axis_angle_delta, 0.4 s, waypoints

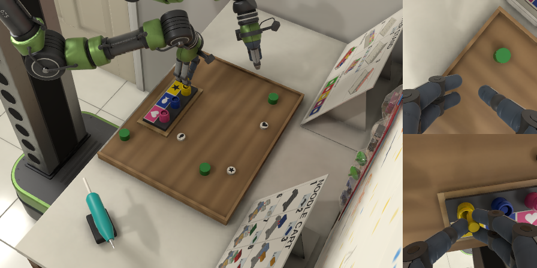R 441 109 110, 1 -8 -100, -4 -100 8, 3, tips 0 -9 146, 12 11 147, -12 10 147. L 593 260 134, 21 15 -97, 57 -83 0, 19, tips 0 19 146, 12 -18 147, -12 -18 146. Base. Camera 962 -787 1201, -28 54 -80, 87 50 3

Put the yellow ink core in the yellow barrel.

right position: -0.7 0.8 -0.2; rotation: 0.67 0.45 0.60 0.3; gripper: 0.0; thumb: 0.0 0.5 -0.2; index: 0.0 -0.6 -0.2; middle: 0.0 -0.3 -0.1
left position: 0.0 0.0 0.0; gripper: 2.0; thumb: 0.0 0.0 0.0; index: 0.0 -0.1 0.0; middle: 0.0 0.0 0.0
base: 0.0 0.0 0.0
